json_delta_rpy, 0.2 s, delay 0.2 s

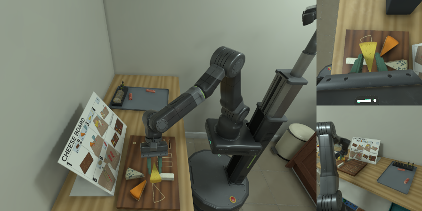R 524 387 109, -6 50 -87, 99 13 0, 32. Base. Camera 516 774 782, 0 -78 -63, -100 -2 2

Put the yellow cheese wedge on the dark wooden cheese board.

{"arm": {"position": {"x": -1.9, "y": 12.9, "z": -13.4}, "rotation": {"roll": 0.1, "pitch": 0.1, "yaw": 4.5}, "grip": 0.26}}
